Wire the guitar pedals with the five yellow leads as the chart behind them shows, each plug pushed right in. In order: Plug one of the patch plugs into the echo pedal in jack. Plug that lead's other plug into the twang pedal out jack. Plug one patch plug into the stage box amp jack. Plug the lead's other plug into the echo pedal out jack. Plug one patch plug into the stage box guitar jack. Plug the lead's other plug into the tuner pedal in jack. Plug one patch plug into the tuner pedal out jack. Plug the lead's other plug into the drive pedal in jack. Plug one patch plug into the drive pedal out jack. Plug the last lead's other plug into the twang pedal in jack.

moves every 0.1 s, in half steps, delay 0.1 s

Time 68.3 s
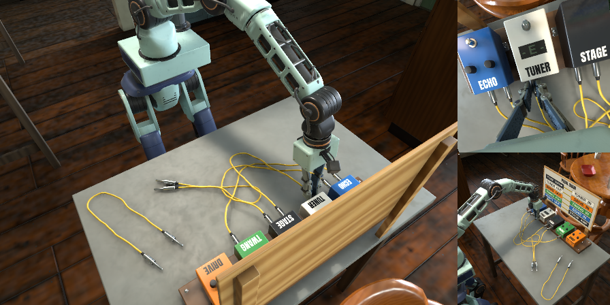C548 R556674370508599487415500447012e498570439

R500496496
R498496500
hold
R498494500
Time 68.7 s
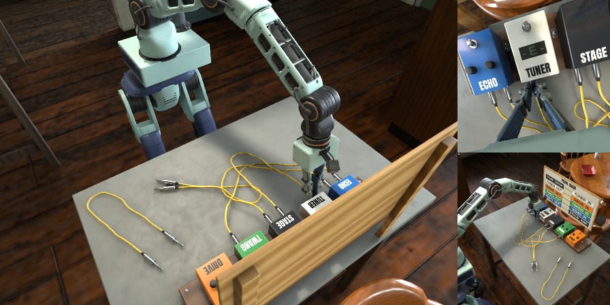C548 R556674370509599486415500447012e497568440

hold
hold
R496494500498502500514
hold
hold
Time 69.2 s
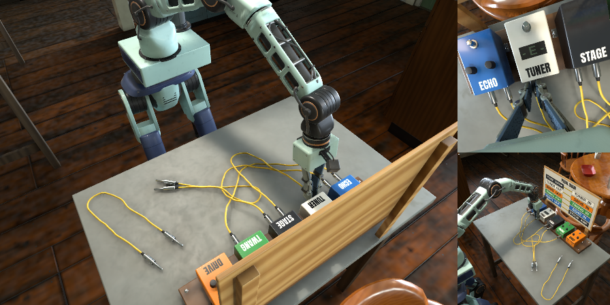C548 R556674370509598485415500447014e497568440

R500500502
hold
hold
R498490502
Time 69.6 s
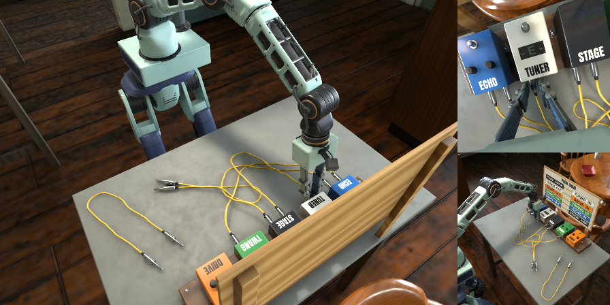C548 R556673370509598485415500447026e497567441

R494470505500502500500
R479456508500512500508
R451454512500528500500
R425464513500546500500
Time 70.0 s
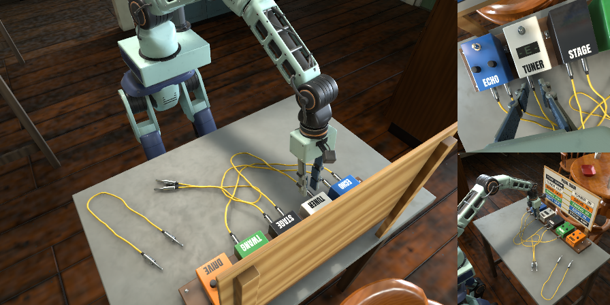C548 R552667371509598484412500453032e496562443

R409482512502558502500
R403496513502562502500
R399502513500564502500
R399500513500564502500
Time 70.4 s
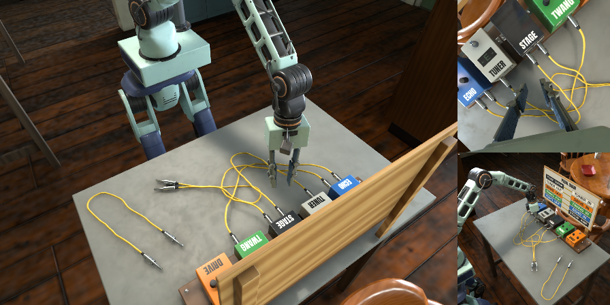C548 R533663374501598482400500494034e492550449

R399502513500564502500
R399502513500566502500
R399502513500564502500
R399500513502564502500
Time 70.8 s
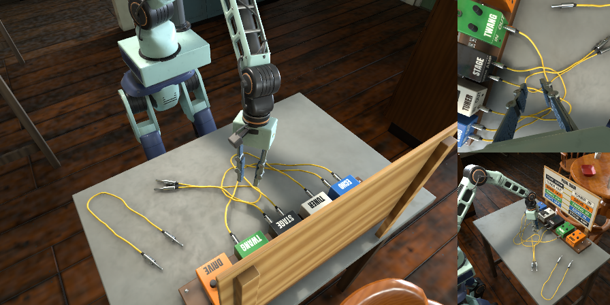C548 R511664376493598483409501542034e490544454

R401502513502564502500e497494506
R401502513500564502500e498496504
R401502513500564502500e494496499
R401502513500564502500e491496493
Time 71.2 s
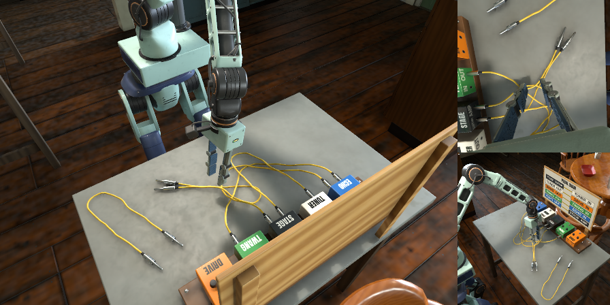C548 R489664379486598489439500579034e488541455

R399502513500564500500e489500489
R403508515500558500500e488502483
R405520514500550502500e486508475
R423528511500534502500e488512473
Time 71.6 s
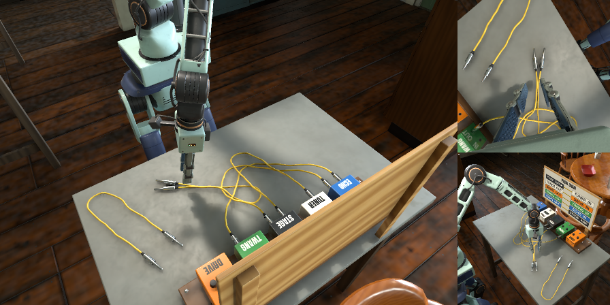C548 R467666382483599496480500598034e485541452

R446530507500516502500
R470522505500506500500
R488510503
hold
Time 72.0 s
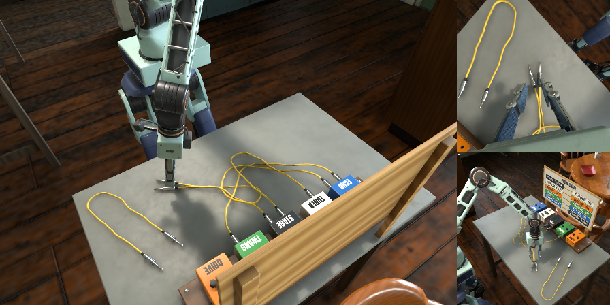C548 R457671383483599499493500600034e483543447

hold
hold
hold
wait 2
R484502497500498500494
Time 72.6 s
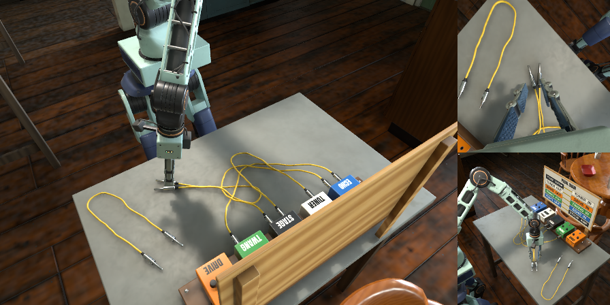C548 R457671383483598499493500600034e483543447

R465502495
R449502492
R447504493
R453512494
